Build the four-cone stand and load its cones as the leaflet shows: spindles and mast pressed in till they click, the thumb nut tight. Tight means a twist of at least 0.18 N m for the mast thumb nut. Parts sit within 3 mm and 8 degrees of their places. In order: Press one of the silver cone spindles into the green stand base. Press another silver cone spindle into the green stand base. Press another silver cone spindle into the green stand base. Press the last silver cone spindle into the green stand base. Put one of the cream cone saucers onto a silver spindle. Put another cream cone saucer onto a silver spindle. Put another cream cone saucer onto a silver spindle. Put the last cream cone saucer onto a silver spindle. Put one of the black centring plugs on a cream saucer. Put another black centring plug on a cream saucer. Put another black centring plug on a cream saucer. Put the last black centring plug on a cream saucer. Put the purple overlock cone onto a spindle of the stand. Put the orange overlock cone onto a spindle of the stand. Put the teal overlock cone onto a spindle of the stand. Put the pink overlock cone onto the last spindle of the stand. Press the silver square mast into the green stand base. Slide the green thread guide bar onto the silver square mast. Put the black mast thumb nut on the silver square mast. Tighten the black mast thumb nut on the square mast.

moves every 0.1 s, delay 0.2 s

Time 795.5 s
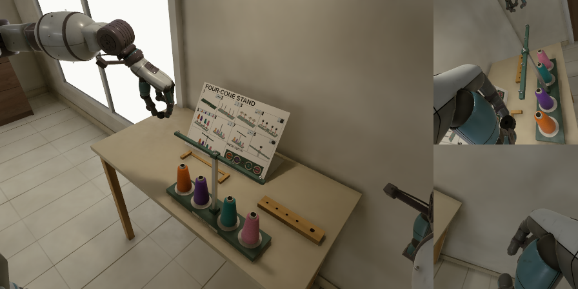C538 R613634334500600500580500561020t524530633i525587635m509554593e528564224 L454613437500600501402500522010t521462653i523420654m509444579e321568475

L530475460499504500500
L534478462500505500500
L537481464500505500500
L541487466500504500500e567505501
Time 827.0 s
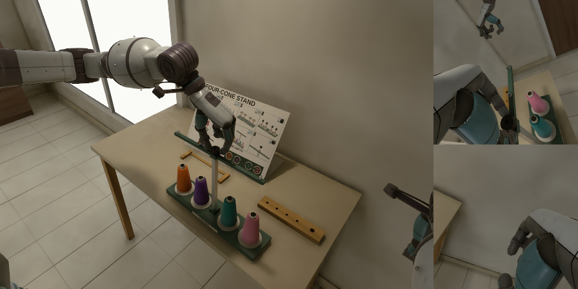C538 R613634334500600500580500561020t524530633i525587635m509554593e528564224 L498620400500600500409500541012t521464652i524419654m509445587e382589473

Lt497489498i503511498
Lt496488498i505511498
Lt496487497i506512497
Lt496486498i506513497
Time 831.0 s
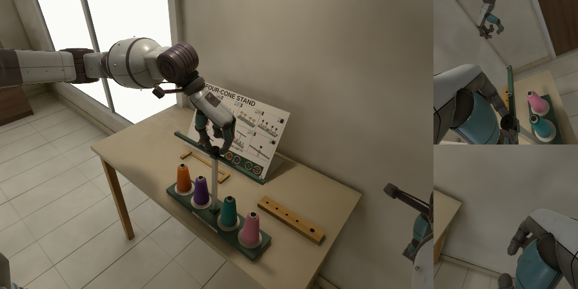C538 R613634334500600500580500561020t524530633i525587635m509554593e528564224 L498620400500600500409500541010t522463653i524420654m509445587e382589473

Lt496488498i505511498
Lt496487497i506512497
Lt496486498i505513497
Lt497486498i504514497
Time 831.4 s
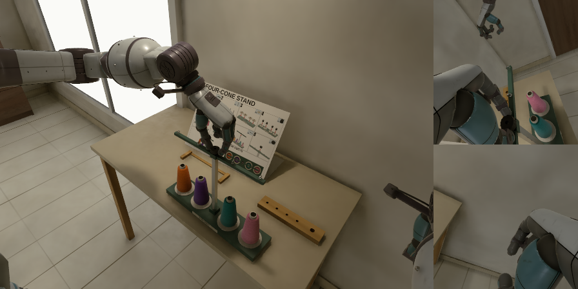C538 R613634334500600500580500561020t524530633i525587635m509554593e528564224 L498620400500600500409500541008t515461653i530421655m509445587e382589473

Lt498486498i502514497
Lt500486498i500513497
Lt496497500i503503500
Lt495501500i504500500
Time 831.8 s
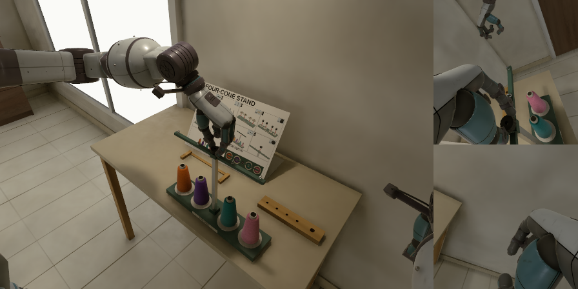C538 R613634333500600500580500561020t524530633i525587635m509554593e528564224 L498620400500600500409500541001t508456653i537425655m509445587e382589473

Lt496502500i504498499
Lt501505500i499495499
Lt509509500i492492500
Lt515509500i485491500
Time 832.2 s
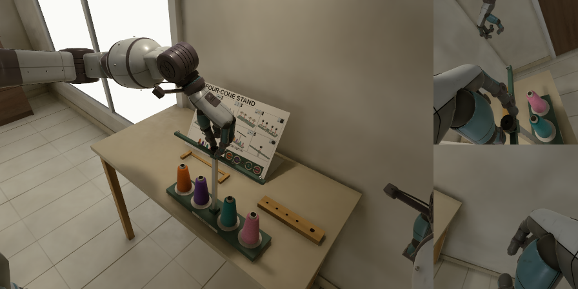C538 R613634334500600500580500561020t524530633i525587635m509554593e528564224 L498620400500600500409500541002t503457653i542425654m509445587e382589473

Lt515507500i485494500
Lt510501499i491501499
Lt505493499i497508499
Lt502488498i500512498
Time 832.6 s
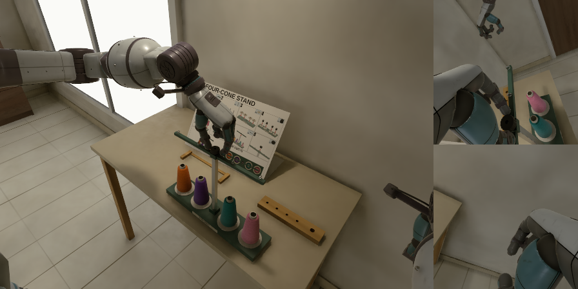C538 R613634334500600500580500561020t524530633i525587635m509554593e528564224 L498620400500600500409500541016t519466653i525416654m509445587e382589473

Lt499489498i501511498
Li502511498
Lt498489498i504511498
Lt497489497i505511497
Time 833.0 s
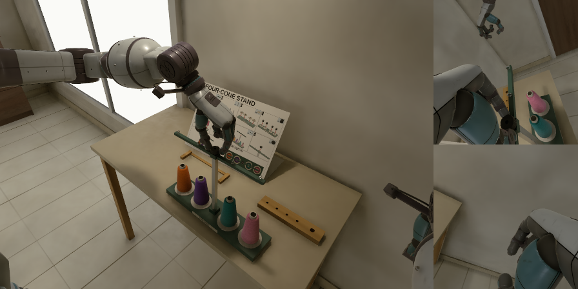C538 R613634334500600500580500561020t524530633i525587635m509554593e528564224 L498620400500600500409500541010t521463653i523420654m509445587e382589473

Lt496487497i506512497
Lt496486498i505512497
Lt496486498i504513497
Lt498486498i503513497
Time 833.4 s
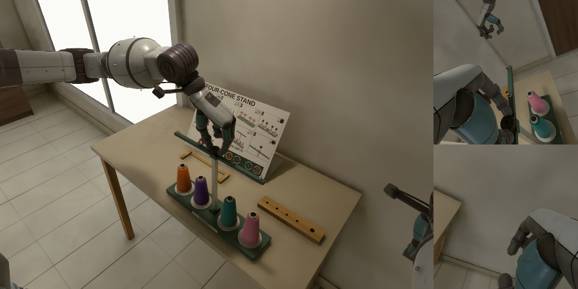C538 R613634334500600500580500561020t524530633i525587635m509554593e528564224 L498620400500600500409500541008t515461652i531421655m509445587e382589473

Lt499486498i501513497
Lt496497500i503504500
Lt496500500i504501500
Lt495502500i504499500
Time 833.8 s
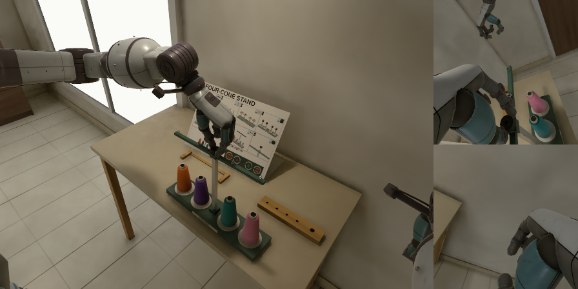C538 R613634334500600500580500561020t524530633i525587635m509554593e528564224 L498620400500600500409500541000t507455653i538426655m509445587e382589473

Lt499504500i501497499
L500501500t505507500i494493500
Lt513509500i487491500
Lt516508500i484493500
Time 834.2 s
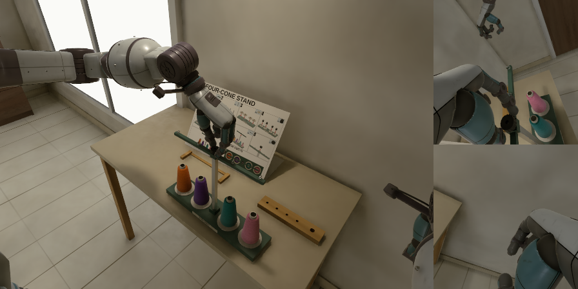C538 R613634334500600500580500561020t524530633i525587635m509554593e528564224 L498620401500600500409500541004t503458653i541424654m509445587e382589473

Lt513503500i489498500
Lt507496499i495505499
Lt503490498i499510498
Lt502488498i501512498
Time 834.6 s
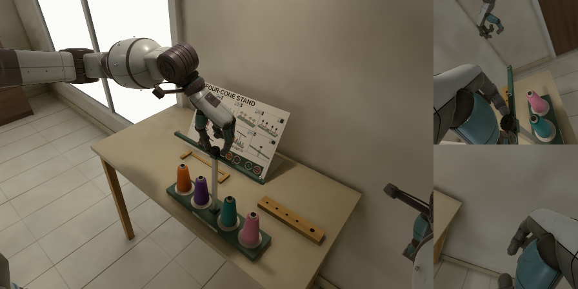C538 R613634334500600500580500561020t524530633i525587635m509554593e528564224 L498620400500600500409500541013t521465653i524418654m509445587e382590473

Lt499489498
Lt498489498i503510498
Lt496489497i504511497
Lt496488497i505511497
L500500500t496487498i506512497
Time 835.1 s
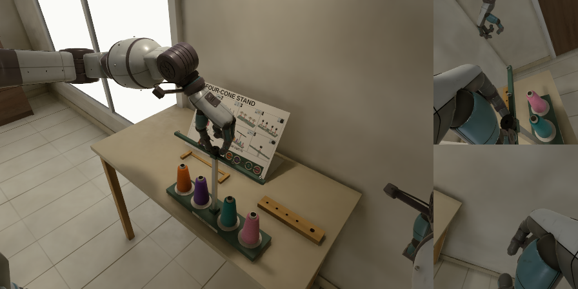C538 R613634334500600500580500561020t524530633i525587635m509554593e528564224 L498620400500600500409500541010t520463653i525420655m509445587e382590473

Lt496486498i505513497
Lt497485498i504513497
Lt499486498i502514497
Lt501487498
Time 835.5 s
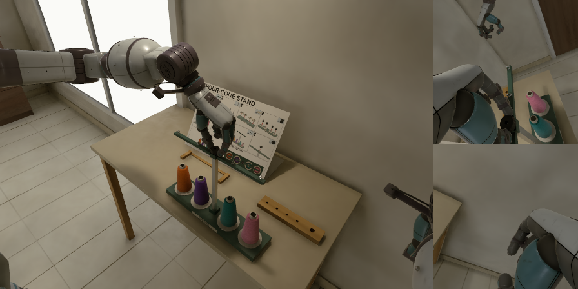C538 R613634334500600500580500561020t524530633i525587635m509554593e528564224 L498620400500600500409500541006t512460653i533422655m509445587e382590473

Lt496498500i503502500
Lt495501500i504499499
Lt496503500i503498500
Lt502506500i498495500
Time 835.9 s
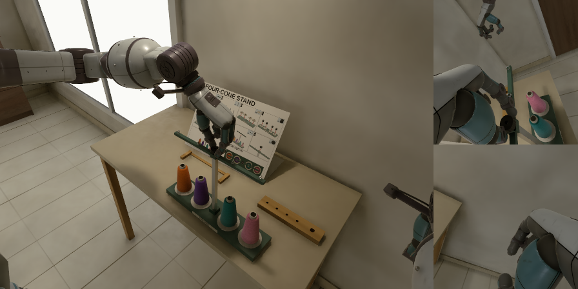C538 R613634334500600500580500561020t524530633i525587635m509554593e528564224 L498620400500600500409500541000t505455653i539426655m509445587e382589473

Lt510509500i490492500
Lt516509500i485492500
Lt515505500i486496500
Lt509499499i492502499
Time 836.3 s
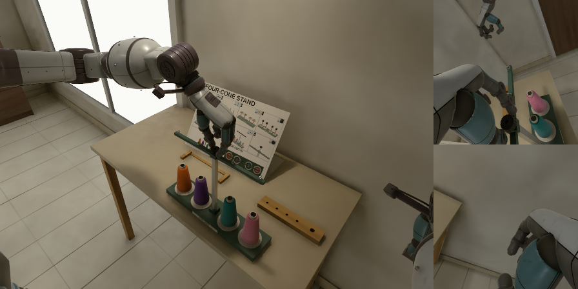C538 R613634334500600500580500561020t524530633i525587635m509554593e528564224 L498620401500600500409500541008t507461653i537421655m509445587e382590473

Lt504492499i497508499
Lt502489498i501512498
Lt499489498i502511498
hold
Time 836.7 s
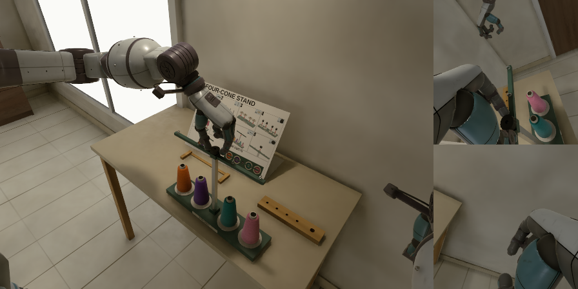C538 R613634334500600500580500561020t524530633i525587635m509554593e528564224 L498620400500600500409500541012t522464652i523419654m509445587e382590473

Lt497489497i503511497
Lt497488497i505511497
Lt496487498i506512497
Lt496486498i506513497
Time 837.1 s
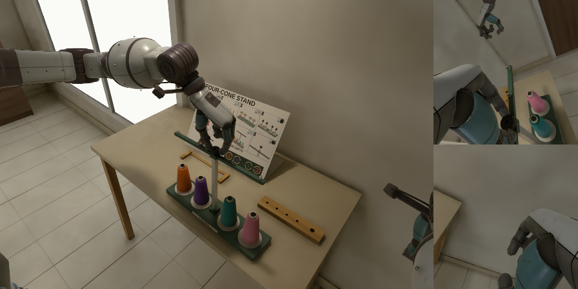C538 R613634334500600500580500561020t524530633i525587635m509554593e528564224 L498620400500600500409500541010t520463653i525420655m509445587e382589473

Lt497486498i505513497
Lt498486498i503514497
Lt500486498
Lt496497500i502503500
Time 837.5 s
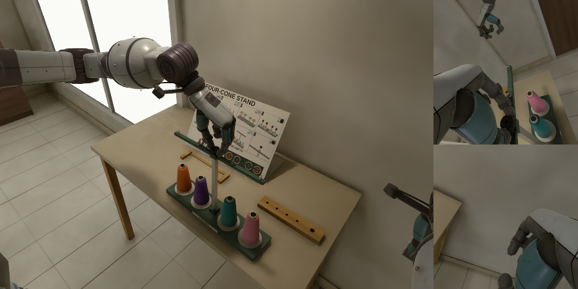C538 R613634334500600500580500561020t524530633i525587635m509554593e528564224 L498620400500600500409500541004t511458653i535423655m509445587e382590473

Lt496501500i504500500
Lt496502500i504499500
Lt500505500i500496499
Lt507508500i493492500
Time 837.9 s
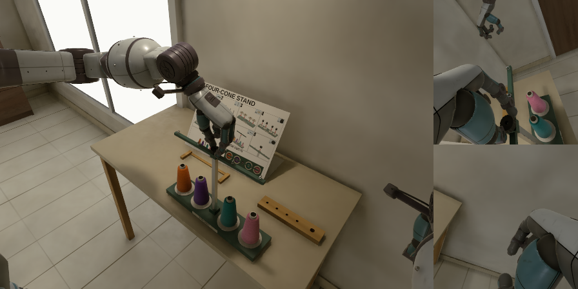C538 R613634334500600500580500561020t524530633i525587635m509554593e528564224 L498620400500600500409500541000t505455653i540426655m509445587e382589473

Lt514509500i486491500
Lt516507500i485494500
Lt511502500i490499500
Lt506495499i496506499
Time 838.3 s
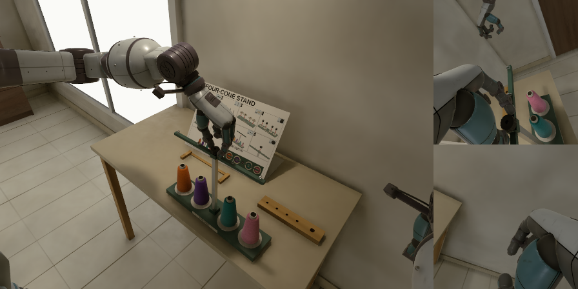C538 R613634334500600500580500561020t524530633i525587635m509554593e528564224 L498620400500600500409500541011t511463653i534418655m509445587e382590473

Lt502489498i499511498
Lt501488498i500512498
Lt499489498i502511498
Lt497489498i503511498
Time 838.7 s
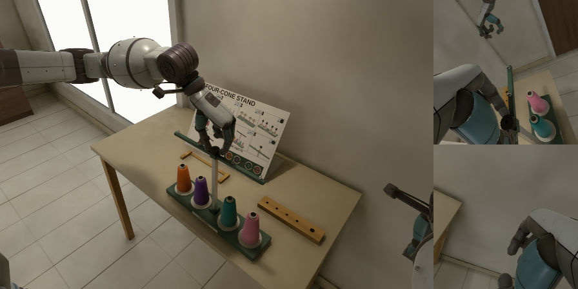C538 R613634334500600500580500561020t524530633i525587635m509554593e528564224 L498620400500600500409500541011t522463653i524419654m509445587e382590473

Lt497489497i505511497
Lt496488497i506512497
Lt496487498i506512497
Lt496486498i505513497
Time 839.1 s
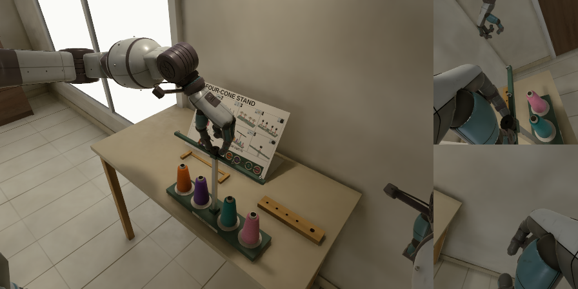C538 R613634334500600500580500561020t524530633i525587635m509554593e528564224 L498620400500600500409500541010t519462653i526420655m509445587e382589473

Lt497485498i503513497
Lt499486498i501513497
Li499513497
Lt496499500i503502500
